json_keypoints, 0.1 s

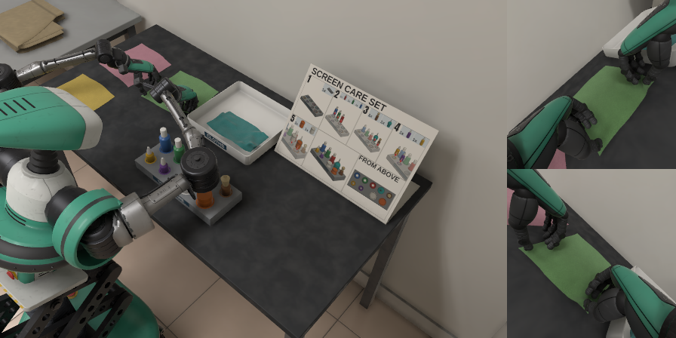R 666 58 15, 6 9 -99, 96 25 8, 7, tips 15 39 123, 21 61 125, 4 61 125, -13 58 121, -27 60 109. L 671 213 21, 3 -11 -99, -95 32 -7, 25, tips 14 -24 125, 21 -64 125, 4 -64 125, -12 -65 122, -28 -67 110. Base. Camera -159 -912 1124, 52 41 -75, 62 -78 1
{"right": {"points": [659.1, 47.5, 134.2, 653.2, 54.9, 13.8, 679.3, 61.8, 16.0], "thumb": [15.4, 38.9, 123.5], "index": [21.1, 60.5, 124.9], "middle": [4.2, 61.3, 124.7], "ring": [-12.7, 57.6, 121.4], "little": [-27.5, 59.5, 109.1]}, "left": {"points": [667.2, 226.6, 140.5, 650.0, 220.5, 19.8, 692.7, 206.1, 22.9], "thumb": [14.5, -23.9, 125.2], "index": [20.9, -64.1, 125.3], "middle": [4.2, -64.3, 125.1], "ring": [-12.3, -65.0, 122.0], "little": [-28.0, -66.8, 109.7]}, "base": [0.0, 0.0, 0.000]}

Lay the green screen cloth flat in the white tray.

{"right": {"points": [661.8, 48.3, 131.5, 659.4, 56.7, 11.4, 678.6, 61.8, 13.1], "thumb": [17.4, 55.2, 117.4], "index": [20.1, 51.8, 122.4], "middle": [4.2, 56.7, 123.7], "ring": [-12.7, 56.7, 121.7], "little": [-26.9, 58.7, 109.1]}, "left": {"points": [671.3, 227.4, 141.9, 650.3, 222.7, 21.4, 696.1, 207.3, 23.7], "thumb": [14.9, -24.5, 124.2], "index": [20.9, -68.3, 125.3], "middle": [4.2, -68.7, 125.0], "ring": [-12.2, -69.4, 122.0], "little": [-27.5, -71.3, 109.7]}, "base": [0.1, -0.1, 0.000]}
